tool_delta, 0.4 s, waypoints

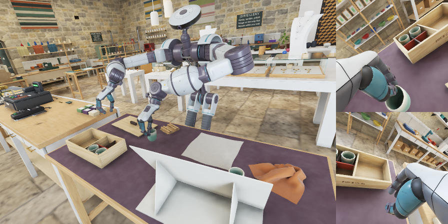R -466 406 1093, -1 100 0, -89 0 -46, 24, tips 21 36 153, 29 80 154, 6 80 154. L -171 483 870, -1 100 0, 62 0 79, 0, tips 22 -48 152, 31 -64 154, 6 -65 154. Base. Camera 1421, -4 39 92, 99 11 0

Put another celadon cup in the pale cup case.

R499500501500500500499t500500500i500500500m500499500 L545444443500499497501t503476490i498517492m500507497 B500500500
